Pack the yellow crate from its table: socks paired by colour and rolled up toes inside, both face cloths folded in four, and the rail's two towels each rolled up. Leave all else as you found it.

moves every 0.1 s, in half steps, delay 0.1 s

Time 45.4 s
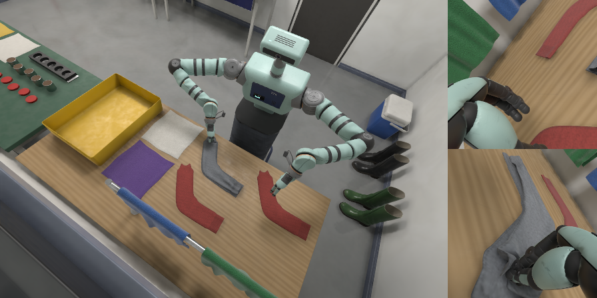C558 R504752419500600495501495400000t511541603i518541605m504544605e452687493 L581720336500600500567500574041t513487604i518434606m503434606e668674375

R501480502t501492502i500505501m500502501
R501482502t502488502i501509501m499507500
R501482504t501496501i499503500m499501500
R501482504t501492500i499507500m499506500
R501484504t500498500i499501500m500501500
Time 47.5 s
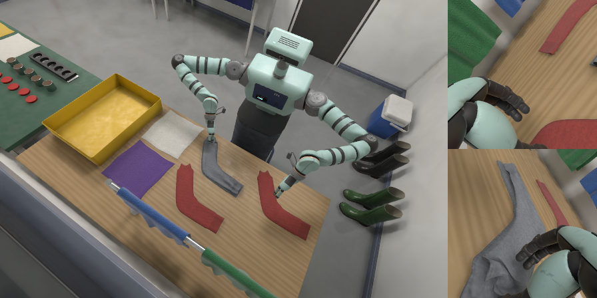C558 R504746420500600495501495400045t512511605i518568606m503568606e458684501 L585720333500600500567500574041t513487604i518434606m503434606e673674372

R478496517 B501514500
R475498515 B501515500
R475498515 B501515500
R476496517 B501516500
R474498520 B501516500
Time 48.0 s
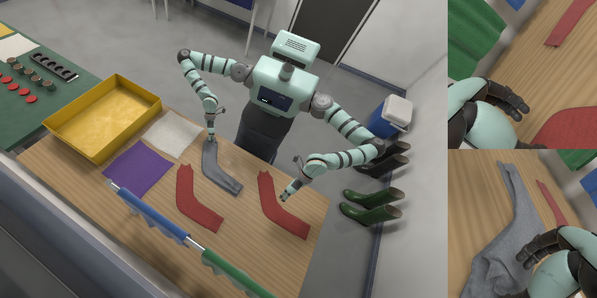C558 R504746419500600495501495400045t512511605i518568606m503568606e467677504 L592720329500600500567500574041t513487604i518434606m503434606e680674368

R474498518 B501516500
R474496518 B501516500
R474498518 B500515500
R476498517 B500515500
R478496517 B501514500
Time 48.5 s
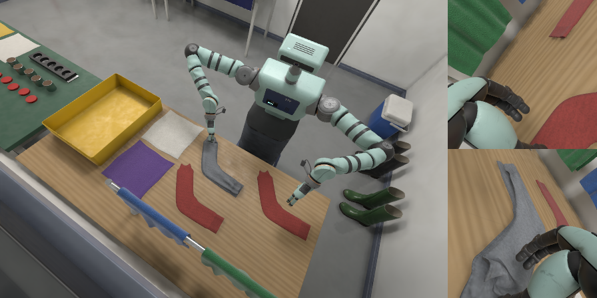C558 R504746419500600495501495400045t512511605i518568606m503568606e477671506 L600720324500600500567500574041t513487604i518434606m503434606e688674364

R479498514 B501513500
R481500514 B501512500
R483498513 B501510500
R486496510 B500509500
R488498510 B500507500
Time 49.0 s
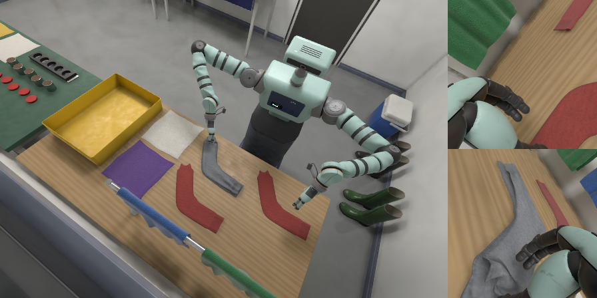C558 R504746419500600495501495400045t512511605i518568606m503568606e484667506 L606720321500600500567500574041t513487604i518434606m503434606e693674360

R492498508 B500506500
R493498506 B500504500
hold
hold
hold
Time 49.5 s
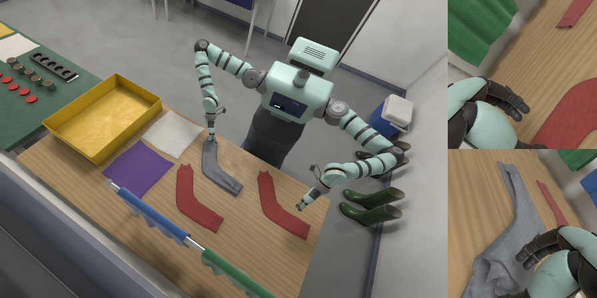C558 R504746419500600495501495400045t512511605i518568606m503568606e486666506 L608720320500600500567500574041t513487604i518434606m503434606e695674360

R502498499
R505498495498500501500t500501500i500499500m500499500
R506500492496500499500
R506502492496500499500t500502500
R505506495496500499500t500501500i500499500
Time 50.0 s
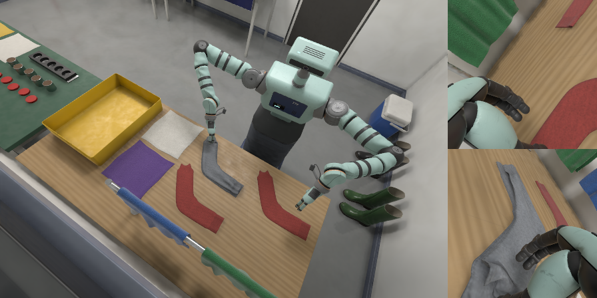C558 R505747418500600493501493400043t512511605i518568606m503567606e486667505 L608720320500600500567500574041t513487604i518434606m503434606e695674360

R501508498
R502510499498500501500
R502512501
R502514501
R501516502
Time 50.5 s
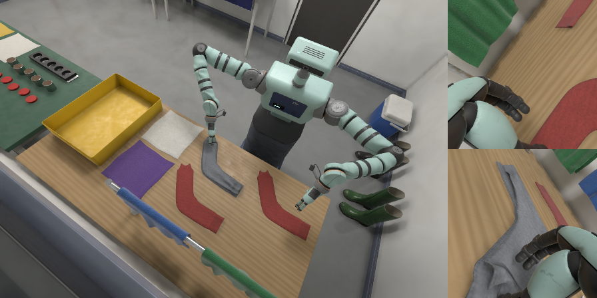C558 R505750417500600491501491400042t513512605i518567606m503567606e484671504 L607720320500600500567500574041t513487604i518434606m503434606e695674360

R501514502
R502510501
R502504501
R501500502
hold
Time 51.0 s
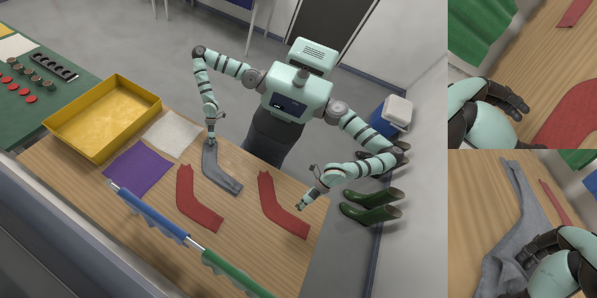C558 R505754417500600491501491400042t513512605i518567606m503567606e484673503 L607720320500600500567500574041t513487604i518434606m503434606e695674360

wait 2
R501500502
R502502501
R502502501
R502502501
R501504502
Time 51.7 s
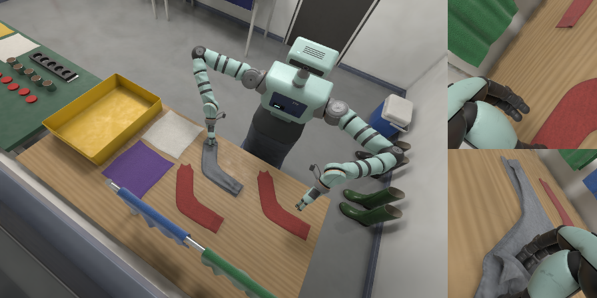C558 R505754417500600491501491400042t512512605i518567606m503567606e483673503 L608720320500600500567500574041t513487604i518434606m503434606e695674360

Rt501502500i500497500m500497500
Rt501504499m500498499
R500502500t501502500m500498500
Rt501505499i500497499m500498499
Rt501509499i500494499m500496499
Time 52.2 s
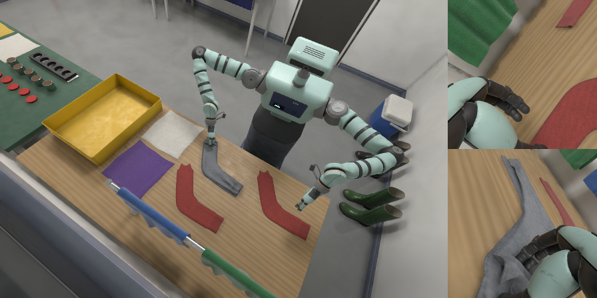C558 R505754417500600492501492400038t512514604i518564605m503565605e483673503 L608720320500600500567500574041t513487604i518434606m503434606e695674360

Rt501512498i500493499m500496499
Rt501512498i500493499m500495499
R502500501t501512497i500492498m500494499
R502500501t500506499i500494499
R502502501t500501501i500498500m500497501
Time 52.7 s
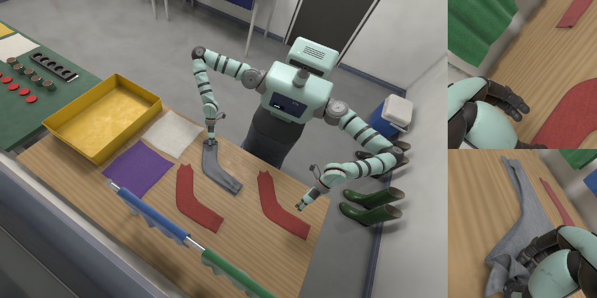C558 R505755417500600491501491400015t514529602i518555604m503558604e483674503 L607720320500600500567500574041t513487604i518434606m503434606e695674360

Rt499496502
Ri500501501
R501504504t500496501
hold
Rt500496501
Ri500502501
R501502502t499495502i500503501m500501501
Rt499494502i500502501m500500501
R501504504t499498502i500500501m500498501
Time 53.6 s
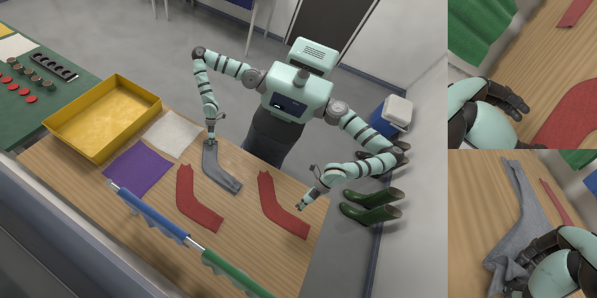C558 R505755417500600491501491400017t513526603i518555605m503557605e483674503 L608720320500600500567500574041t513487604i518434606m503434606e695674360

Rt500501500i500499500m500499500
Rt501510497i500492498m500496499
R501504502t502517494i500487496m500493498
Rt502517494m500493498
Rt502517493i499488496m500493498
Rt501515493
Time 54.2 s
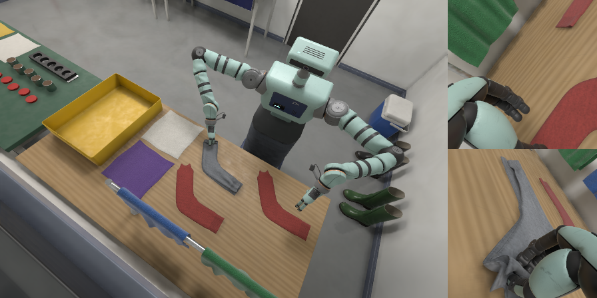C558 R505755417500600491501491400003t514535602i518549604m503551604e483674503 L608720320500600500567500574041t513487604i518434606m503434606e695674360

R501504504t501514494i499490496
Rt501512495i500491497
Rt501509497i500492498m501496500
Rt501510496i499491497m501496499
Rt501516493i499488495m501494498
Rt502519491i499486494m500492497
Rt503522489i499483493m500491497
Rt503523488
Ri500483492
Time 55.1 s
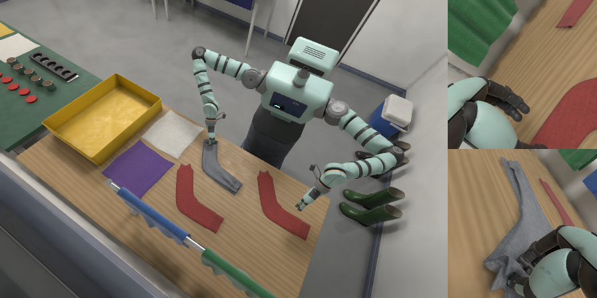C558 R506755417500600491501491400002t513534603i514548604m503549604e483674503 L608720320500600500567500574041t513487604i518434606m503434606e695674360

Rt504524488
Ri501482492
Rm501492496
hold
Rm500491496
hold
Rt503524487
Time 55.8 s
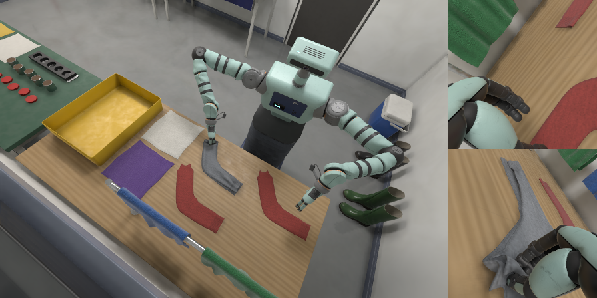C558 R506755417500600491501491400001t514535603i518548605m503549604e483674503 L608720320500600500567500574041t513487604i518434606m503434606e695674360

R499506502
R498498501502500499500
R498496501511500501500
R499494498517500501500
R501488498523500500500t503525487
R501482498525500499500
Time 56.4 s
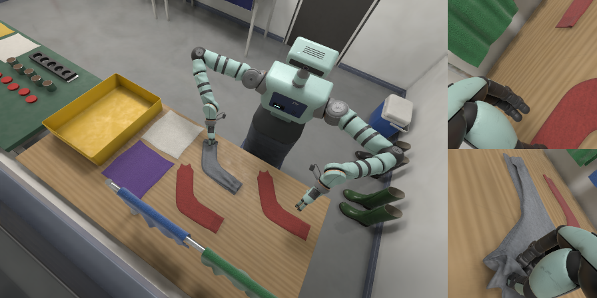C558 R505754416500600500501500400001t514534603i518548605m503549604e483674500 L607720320500600500567500574041t513487604i518434606m503434606e695674360

R501482498527500501500i499482491
R503482495531500500500i499481491
R502484493533500499500
R501486489535500500500
R501486487535500500500
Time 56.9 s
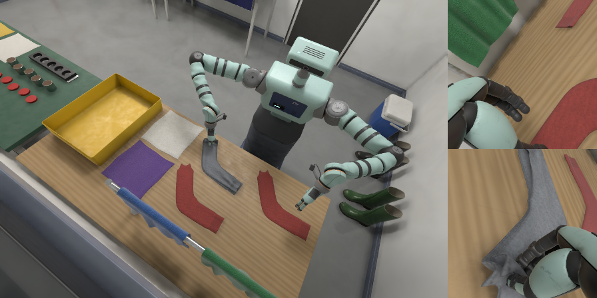C558 R505750416500596528501528404001t513534603i517548605m503549604e480677490 L607720320500600500567500574041t513487604i518434606m503434606e695674360

R503486487535500500500
R503488487537500500500
R502490485537500500500
R501492483538498502500
R501494483536498502500
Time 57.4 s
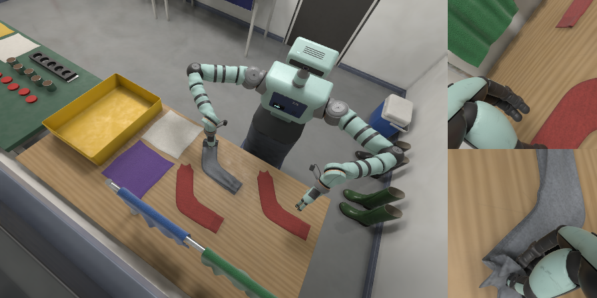C558 R505747413500580559502559420001t513534603i517548605m503548604e480681471 L607720320500600500567500574041t513487604i518434606m503434606e695674360

R502496485534500501500
R501498487534500501500
R501500487532500501500
R502502485532500501500
R502504485531500500500
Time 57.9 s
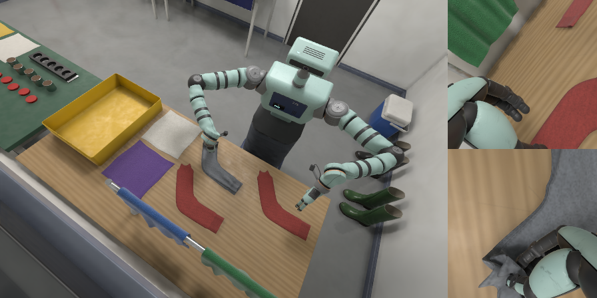C558 R505746409499557582501582443001t513534603i517548604m503548604e484683452 L608720320500600500567500574041t513487604i518434606m503434606e695674360

R501504487529500500500
R501506487530498502500
R501506487527498501500
R501506487525500501500
R502506491521500502500
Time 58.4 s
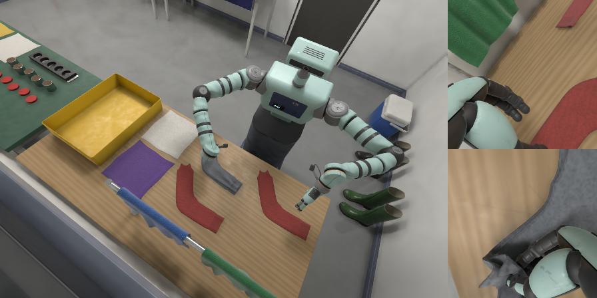C558 R505748405499532595501595468001t513534603i517547604m503548604e492685437 L608720320500600500567500574041t513487604i518434606m503434606e695674360

R502506493516500500500t503526486
R501504498512500499500
hold
R501500502
hold
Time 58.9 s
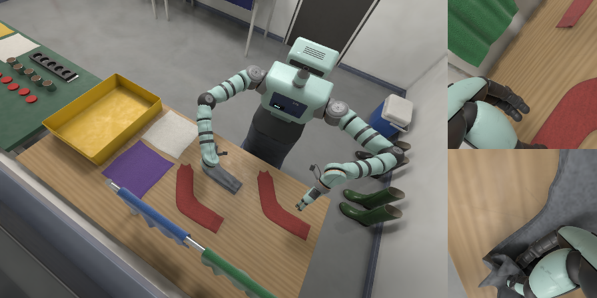C558 R506749403499521598501598479001t513534603i517547604m503547604e496686432 L608720320500600500567500574041t513487604i518434606m503434606e695673360

hold
R499498498496500501500
R500498492492500500500
R501498487487500499500
R501496487485500500500m501492497
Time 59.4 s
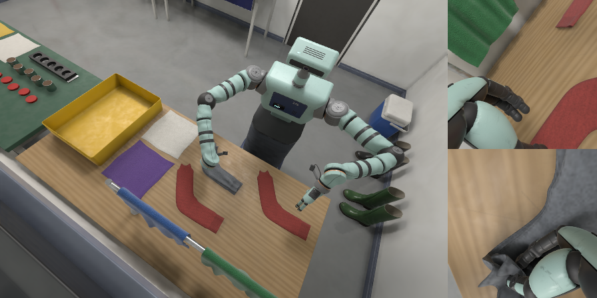C558 R506749401499526596500596474001t513534603i517547604m503547604e496686432 L608720320500600500567500574041t513487604i518434606m503434606e695674360

R501496487484500500500
R501496487484500500500
R501496489484500500500t503527486
R502496491484500500500
R500496494484500500500
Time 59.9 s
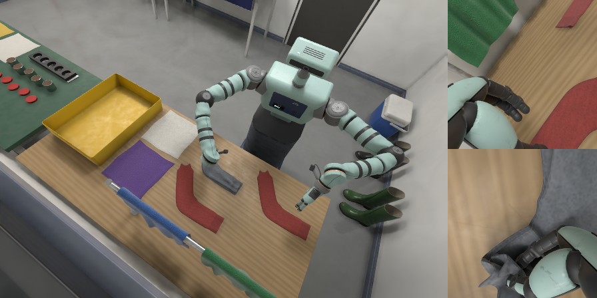C558 R506749397499541591500591459001t514534603i517548604m503548605e493686435 L608720320500600500567500574041t513487604i518434606m503434606e695674360

R499498496484500500500
R499500498485500500500
R500500500485500500500
R502498499487500499500t502520491i500485494m501493497
R500496500489500499500t500505498i500496499m501499499
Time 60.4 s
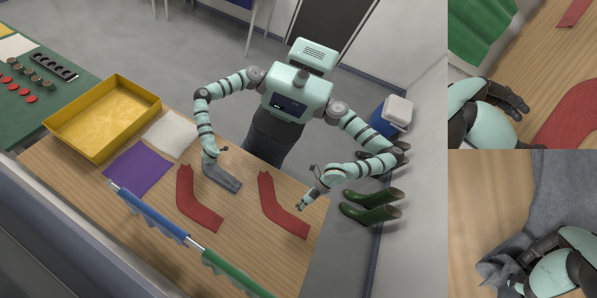C558 R506750396498553585500585447001t514534603i518548605m503548605e490686440 L608720320500600500567500574041t513487604i518434606m503434606e695674360

R501496502492500500500t499495501i500503500m500503500
R501496502492500500500t498494501i498503500
R501494502494500500500t498490501i499507500m500506500
R501492502494500500500t499494500i499504500m500503500
R500492500492500500500t500494500i500506500m500505500
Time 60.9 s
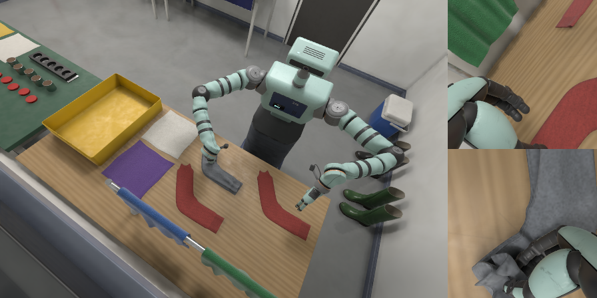C558 R506749395498559581501581441016t512525605i517553605m503554605e488686443 L608720320500600500567500574041t513487604i518434606m503434606e695674360

R500492500489500499500t500498500i500502500m500502500
R501490498485500500500t500496500i500504500m500505500
R502488493484500500500m500503500
R501486489481500499500t500496500i500504500m500504500
R501484487481500499500
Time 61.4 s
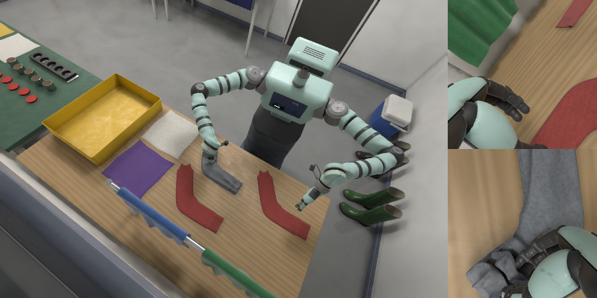C558 R506747393498570571501572430026t512520604i517558605m503559605e486685448 L608720320500600500567500574041t513487604i518434606m503434606e695674360

R501482489481500499500t500496500i500504500m500504500
R499482490479500500500i500502500m500502500
R501482496479500500500t500496500i500503500m500503500
R501482502477500500500
R501482504475500501500t500497500i500504500m500503500
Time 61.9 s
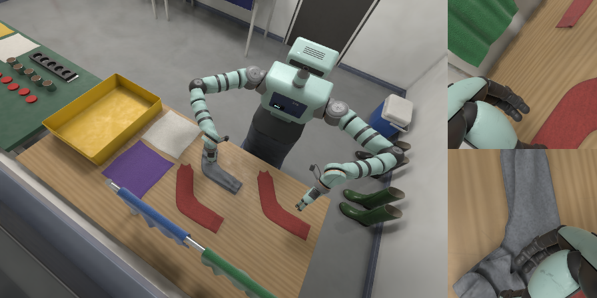C558 R506744390499583556501556417035t512516604i517563605m503563605e483684455 L608720320500600500567500574041t513487604i518434606m503434606e695674360

R501482504473500499500i500502500
R500482506473500499500t501497500i500503500m500504500
R500482508473500499500m500502500
R501482510473500499500t500496500i500504500m500503500
R501482512473500499500i500502500
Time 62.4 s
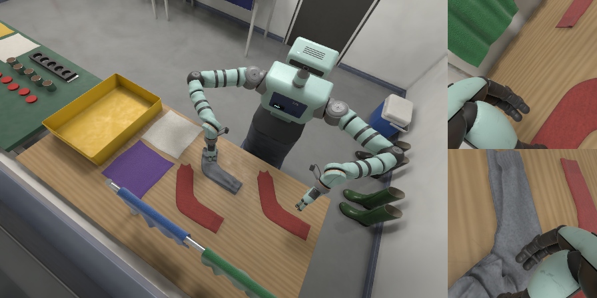C558 R506740391499594533501533406042t513512604i517567605m503567605e480683467 L608720320500600500567500574041t513487604i518434606m503434606e695674360

R501484512475500499500t500497500i500503500m500503500
R501484512479500500500t500498500
R501486510483500499500t500498500i500502500m500502500
R500490508487500499500
R502494506494500500500m500501500
